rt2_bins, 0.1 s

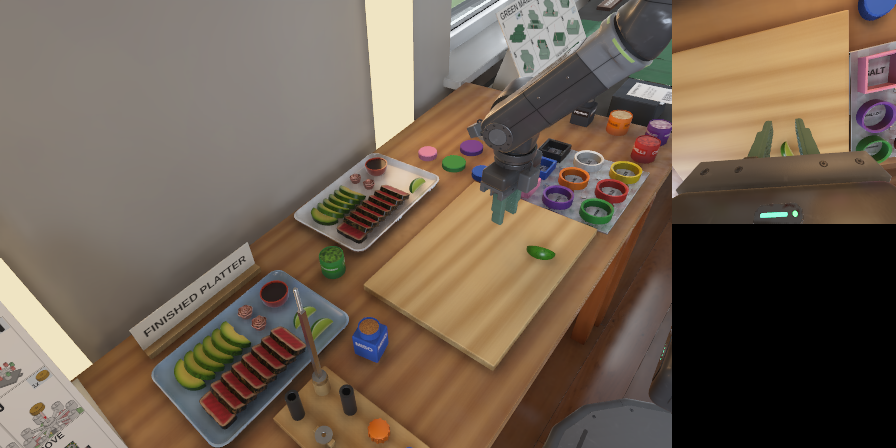R 483 -44 71, 1 0 -100, -19 -98 0, 32. Base. Camera 245 641 693, 53 -52 -67, -77 -63 -12

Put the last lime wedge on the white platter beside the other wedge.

0 113 132 126 129 129 144 182 128 128 128
